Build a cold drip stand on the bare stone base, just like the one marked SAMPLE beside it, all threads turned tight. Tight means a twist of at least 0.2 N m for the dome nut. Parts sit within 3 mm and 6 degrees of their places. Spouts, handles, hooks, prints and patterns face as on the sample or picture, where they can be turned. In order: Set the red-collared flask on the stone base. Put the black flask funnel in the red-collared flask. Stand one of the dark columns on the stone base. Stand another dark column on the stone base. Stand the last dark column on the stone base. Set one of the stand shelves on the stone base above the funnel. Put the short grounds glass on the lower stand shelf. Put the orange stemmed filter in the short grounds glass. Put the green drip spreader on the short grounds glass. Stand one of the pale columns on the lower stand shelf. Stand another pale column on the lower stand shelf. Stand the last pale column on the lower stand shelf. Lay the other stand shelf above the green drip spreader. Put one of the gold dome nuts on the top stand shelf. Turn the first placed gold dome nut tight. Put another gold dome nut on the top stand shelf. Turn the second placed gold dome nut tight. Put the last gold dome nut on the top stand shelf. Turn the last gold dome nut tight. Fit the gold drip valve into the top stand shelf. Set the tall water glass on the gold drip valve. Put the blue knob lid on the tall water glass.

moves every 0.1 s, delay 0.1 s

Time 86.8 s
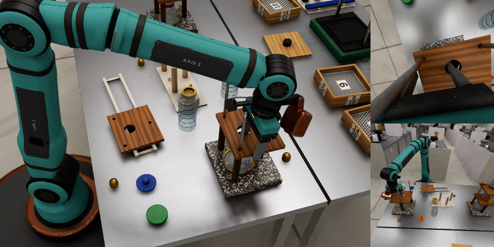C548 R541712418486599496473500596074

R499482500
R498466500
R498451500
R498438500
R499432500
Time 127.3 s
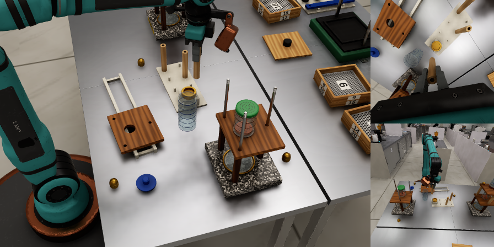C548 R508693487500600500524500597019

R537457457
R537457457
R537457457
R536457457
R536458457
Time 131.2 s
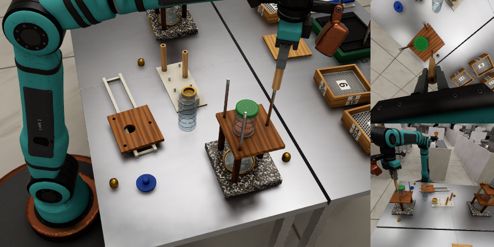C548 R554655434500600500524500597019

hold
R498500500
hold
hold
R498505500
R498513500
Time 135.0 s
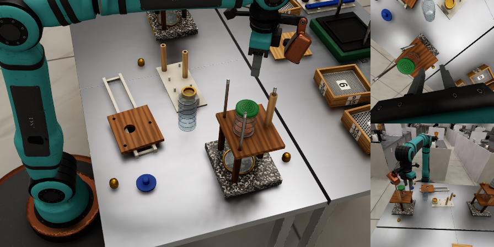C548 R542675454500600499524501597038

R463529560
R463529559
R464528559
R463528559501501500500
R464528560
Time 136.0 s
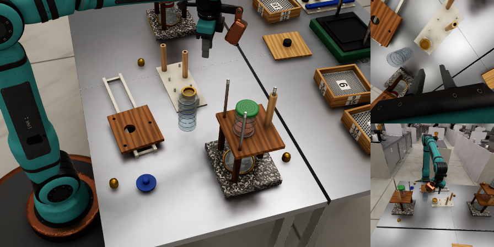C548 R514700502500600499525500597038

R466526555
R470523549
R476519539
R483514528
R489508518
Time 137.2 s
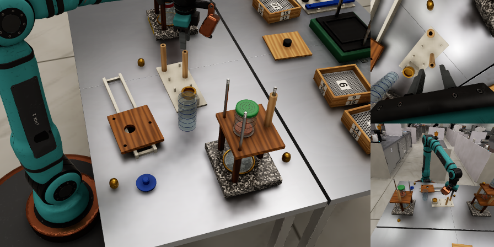C548 R498713529500600500525500597038

hold
hold
R500499499
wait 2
R500505499
R500513499
R500525499
R499534499
R499535500
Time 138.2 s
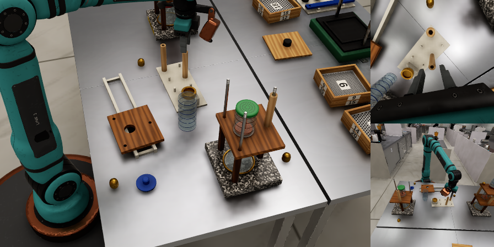C548 R498718528500600500525500597038

R499532499
R500524499
R500517499
R499509500
R499503500
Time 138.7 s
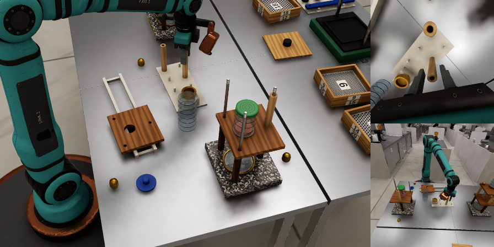C548 R498730528500600500525500597038

hold
hold
hold
R500499499500500500471
hold
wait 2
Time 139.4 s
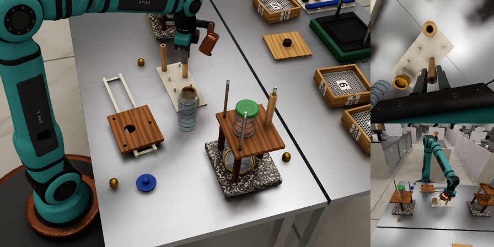C548 R498730528500600500525500597019

R499495500
R499488500
R499473499
R500457498
R501443495
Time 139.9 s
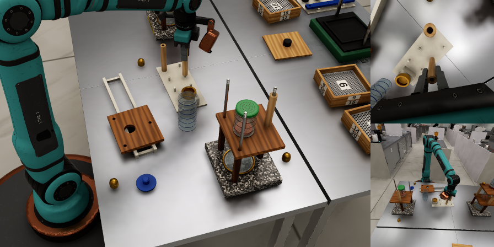C548 R498726529500600500525500597019

R502434491
R504431484
R507431476
R509435468
R512439460
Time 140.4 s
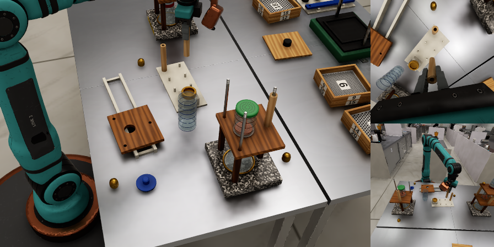C548 R500700523500600500525500597019

R514444454
R516449448
R517455444
R518460440
R519464438
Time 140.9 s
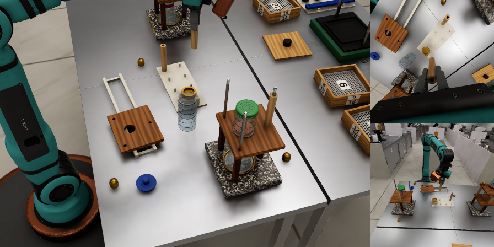C548 R506678503500600501525499597019

R520467436
R520468435
R519469435
R520469435
R519469435
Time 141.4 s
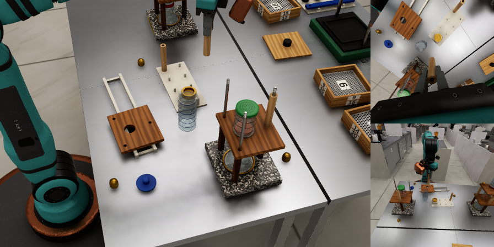C548 R514665477500600501525499597019

R520469435
R519469436
R518471440
R516474447
R513480458
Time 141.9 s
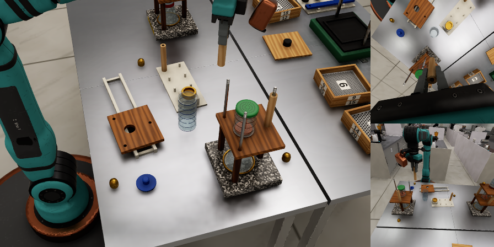C548 R522652452500600501525499597019

R510486469
R505491481
R502494490
hold
hold
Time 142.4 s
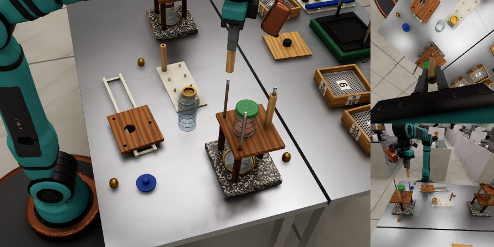C548 R526648441500600500525500597019

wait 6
R498499501
hold
hold
hold
hold
R498501501
R498503501
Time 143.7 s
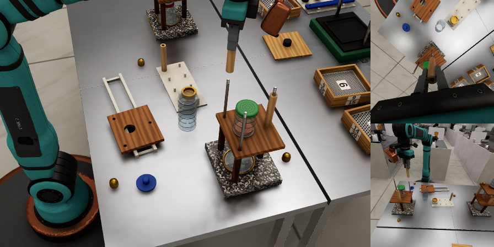C548 R526648441500600500525500597019

R498504501
R498505500
R498505500
R498505500
R498505500
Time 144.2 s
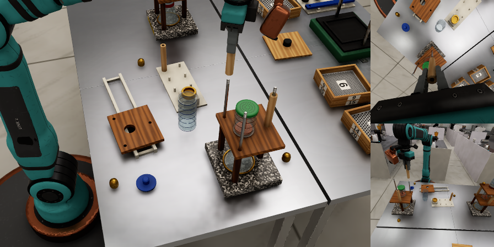C548 R525650442500600500525500597019

R498505500
R498505500
R499505501
R499505501
R499505501
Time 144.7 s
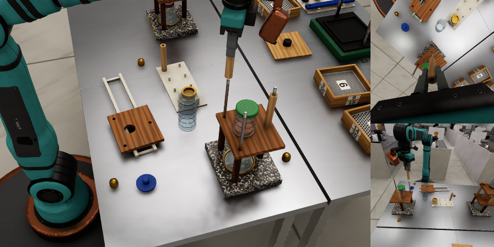C548 R525653442500600500525500597019

R498506500
R498506500
R498505500
R498504500
R499502500
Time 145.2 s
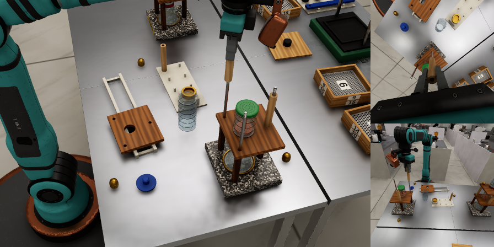C548 R525656442500600500525500597019

R499501500
hold
hold
hold
R498505500
R498513500
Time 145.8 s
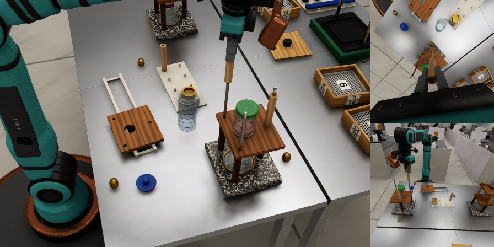C548 R525656442500600500525500597019

R498527500
R498539500
R499549500
R499554500
R499552500
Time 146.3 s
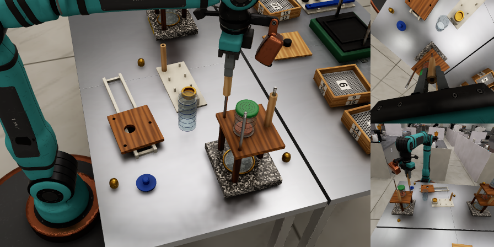C548 R525670442500600500525500597019

R499546500
R498535500
R498526500
R498518500
R499513501
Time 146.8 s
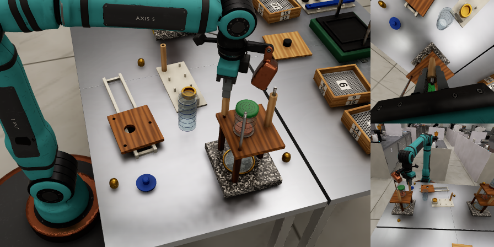C548 R525687442500600500525500597019

R499507501
hold
R499500500
hold
hold
R499499500500500500515
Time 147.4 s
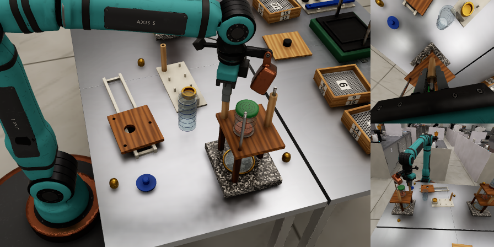C548 R525690442500600500525500597019

hold
hold
hold
R498494500
R498487500
R498474500
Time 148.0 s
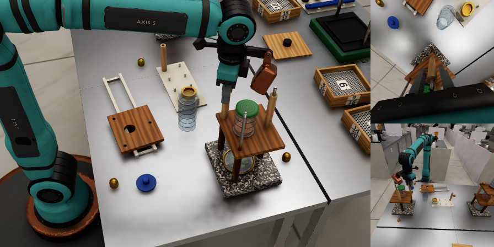C548 R525689442500600500525500597034

R499459500
R499451501
R498451502
R494462510500500500504
R488477521
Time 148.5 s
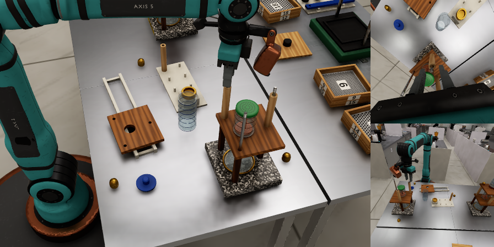C548 R525673442500600500525500597035

R481494536
R475509548
R471520556
R469526559
R469529560
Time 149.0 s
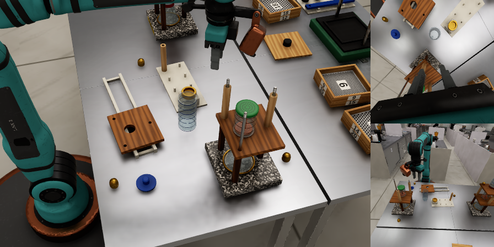C548 R517674459500600500525500597038

R468529560
R468529561
R468530561
R469530561
R469530561
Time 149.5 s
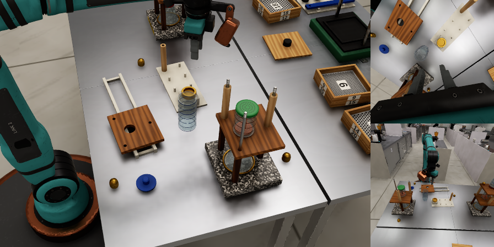C548 R505686483500600499525500597038

R469530560
R469530560
R469530560
R469529561
R470529561
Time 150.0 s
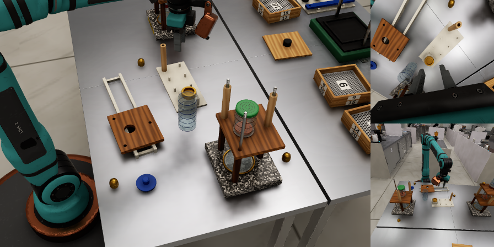C548 R493699508500600499525500597038

R470529560
R472527556
R475525549
R479519539
R485514529
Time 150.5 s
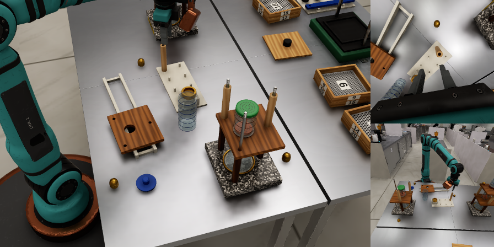C548 R482710531500600500525500597038

R490508518
hold
R498501503
hold
hold
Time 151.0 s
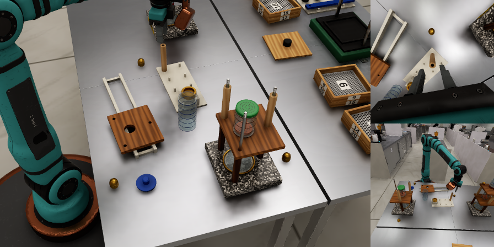C548 R479713538500600500525500597038

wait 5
R500499499
R501499498
hold
hold
hold
hold
R499505500
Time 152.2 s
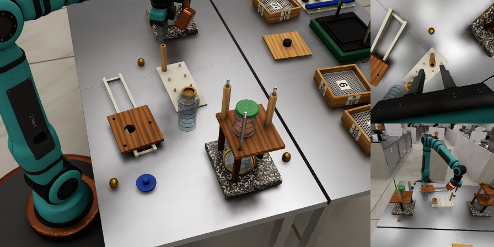C548 R479713537500600500525500597038

R499513500
R499525500
R500533499
R500535499
R500531499
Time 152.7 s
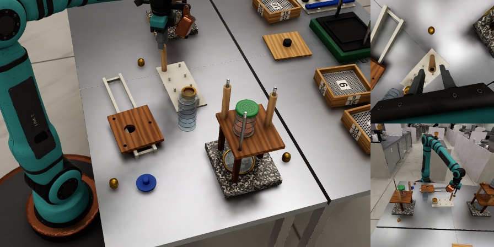C548 R479722538500600500525500597038

R499524499
R499516499
R499509499
hold
hold
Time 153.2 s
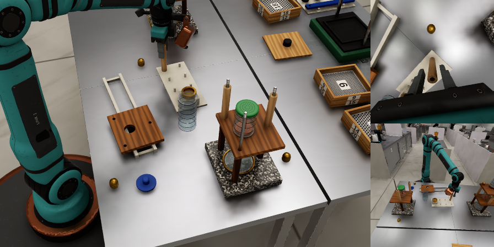C548 R479730537500600500525500597038

hold
hold
R500499499500500500471
hold
hold
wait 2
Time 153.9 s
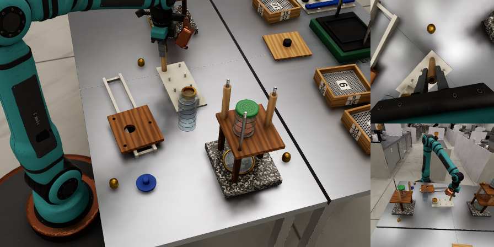C548 R479730537500600500525500597019

hold
R499495500
R499488500
R500474499
R500459498
R502446493
R505437486
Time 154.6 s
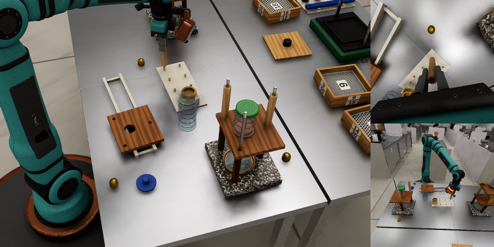C548 R479722537500600500525500597019

R510436476
R514439467
R518444458
R520449452
R522454448
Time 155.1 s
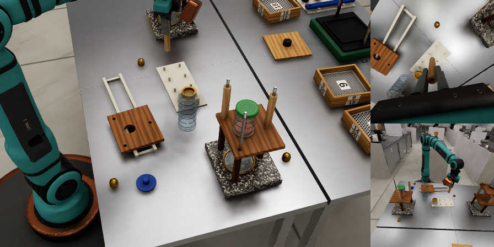C548 R484698526500600501525500597019

R523458445
R525462443
R525465441
R526467440
R526468439
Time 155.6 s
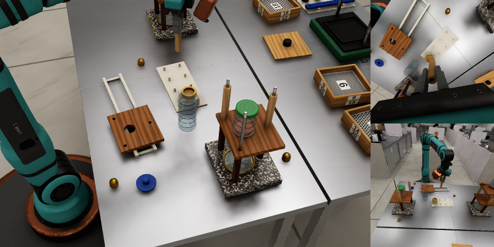C548 R494681503500600501525499597019

R526468439
R526467439
R526468440
R526468439
R526468439
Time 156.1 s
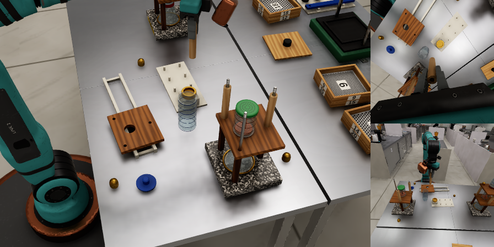C548 R505668479500600501525499597019

R526468439
R526468439
R526468440
R526469439
R526469439
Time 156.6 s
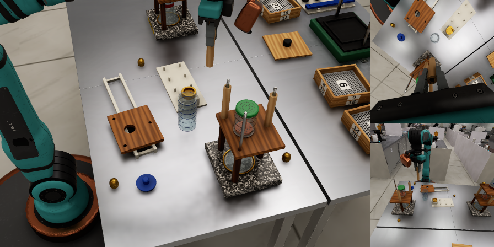C548 R515655454500600501525499597019

R527470439
R527471438
R527475438
R527480438
R525490443
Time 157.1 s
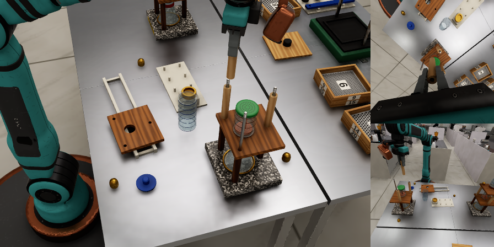C548 R526643429500600501525499597019

R521502451
R515511464
R508516479
R503514491
hold
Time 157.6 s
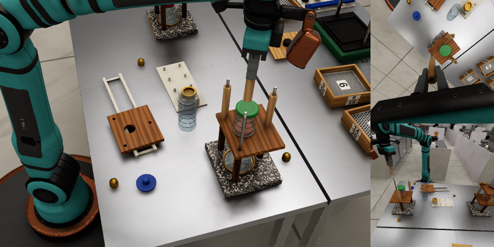C548 R533646413500600500525500597019

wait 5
R498499500
hold
hold
hold
hold
R498498501
hold
hold
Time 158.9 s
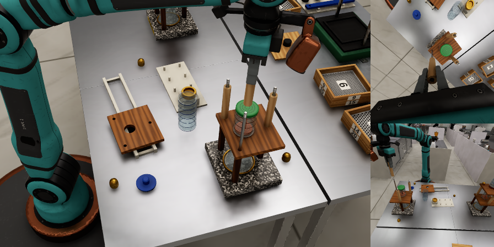C548 R534647413500600500525500597019

R498500501
R498502500
R498504500
R498505500
R498505501
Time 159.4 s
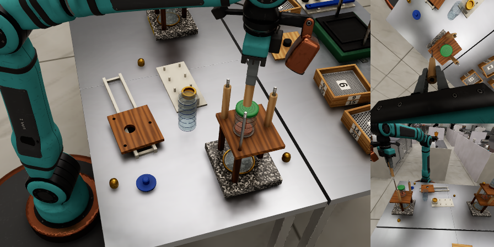C548 R533648413500600500525500597019

R498505501
R498505500
R498505500
R498505500
R498505501
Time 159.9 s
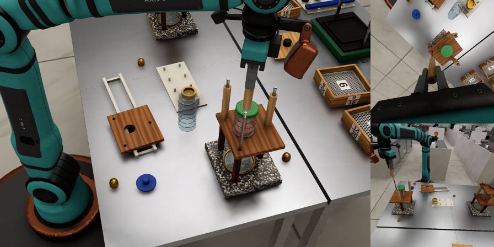C548 R533651413500600500525500597019

R498505500
R498505500
R498505500
R498505500
R499506501
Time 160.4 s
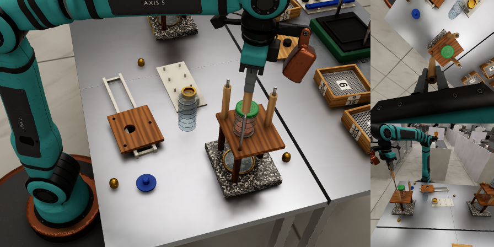C548 R533654413500600500525500597019

R499506500
hold
R498502500
hold
hold
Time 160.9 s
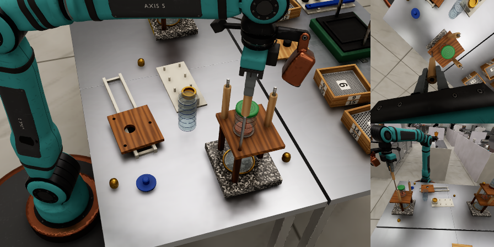C548 R533656413500600500525500597019

hold
R499505500
R499513500
R499527500
R498539500
R498549501
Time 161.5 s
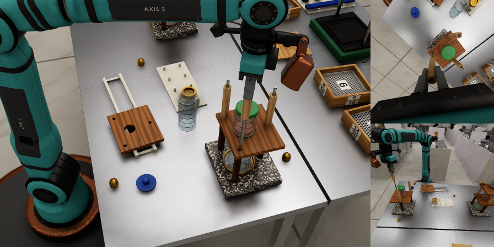C548 R533660413500600500525500597019

R498553501
R498551500
R499546500
R498536500
R498527500
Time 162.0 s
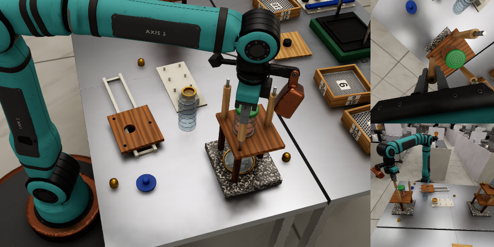C548 R533681413500600500525500597019

R498518500
R499512500
R499507500
hold
hold
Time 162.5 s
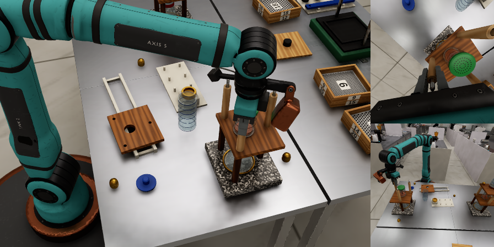C548 R533690413500600500525500597019

hold
hold
R498498501500500500515
hold
hold
R499499500
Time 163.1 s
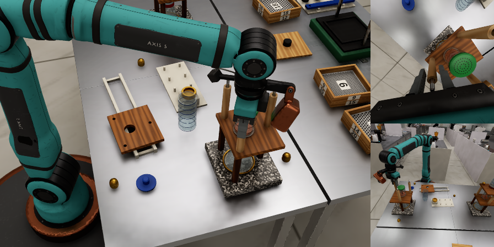C548 R533690413500600500525500597034

R499495500
R499488500
R498476500
R498462500
R498454500
R498454501
